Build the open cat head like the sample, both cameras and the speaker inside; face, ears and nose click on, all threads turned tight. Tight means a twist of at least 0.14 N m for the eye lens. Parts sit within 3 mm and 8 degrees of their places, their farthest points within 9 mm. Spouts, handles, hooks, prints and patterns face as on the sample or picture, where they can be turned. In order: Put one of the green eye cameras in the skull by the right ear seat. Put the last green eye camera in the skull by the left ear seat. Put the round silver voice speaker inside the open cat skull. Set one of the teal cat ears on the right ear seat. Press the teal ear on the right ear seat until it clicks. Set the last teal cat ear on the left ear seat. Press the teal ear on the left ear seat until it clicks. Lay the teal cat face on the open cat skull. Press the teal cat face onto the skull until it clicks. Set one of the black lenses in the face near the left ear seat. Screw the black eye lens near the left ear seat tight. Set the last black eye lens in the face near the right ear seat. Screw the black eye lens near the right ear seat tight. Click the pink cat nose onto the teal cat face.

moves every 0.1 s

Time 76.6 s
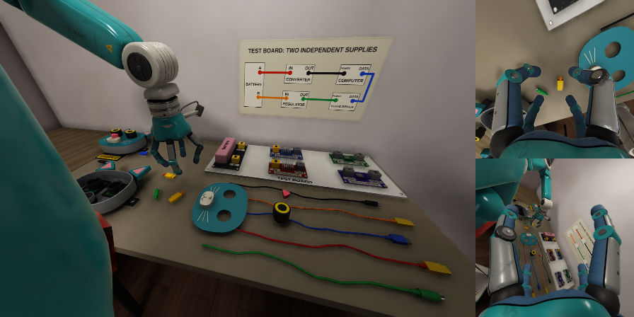C531 R558466245433519572574511566126t500427623i572500623m500572623r428500623e614503156 L467556336503600507599496510059t500536623i536500623m500464623r464500623e401465335 E546531

L546502461494521504500
L536506466497517502500
L525510474498512501500
L513512485499506500500
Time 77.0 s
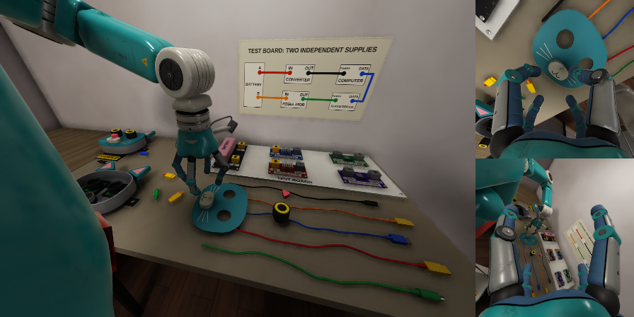C531 R558466245433519572574511566126t500427623i572500623m500572623r428500623e613503156 L481559323500600502599500487059t500536623i536500623m500464623r464500623e416481344 E546531

L505513495
L501511499
L499506499
L499502499500500500500
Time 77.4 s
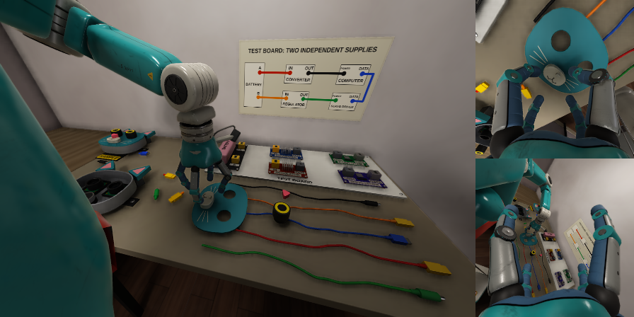C531 R558466245433519572574511566126t500427623i572500623m500572623r428500623e613503156 L482564322501600502599500487059t500536623i536500623m500464623r464500623e418485344 E546531

hold
hold
L499503500
L499509501
L499514500
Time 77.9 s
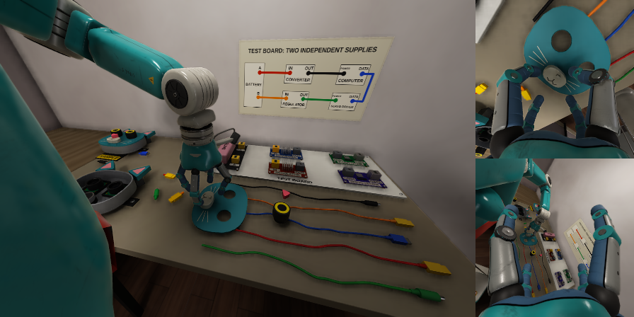C531 R558466245433519572574511566126t500427623i572500623m500572623r428500623e613503156 L482566322500600501599500487059t500536623i536500623m500464623r464500623e418486344 E546531

L500516500
L500513500
L500508500
hold
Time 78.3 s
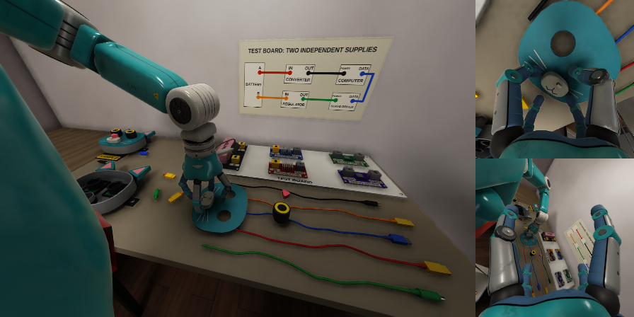C531 R558466245433519572574511566126t500427623i572500623m500572623r428500623e613503156 L482572323500600501599500487059t500536623i536500623m500464623r464500623e419490343 E546531

hold
Lt500496500i496500500m500504500r504500500
Lt500495500i495500500m500505500r505500500
Lt500495500i495500500r505500500
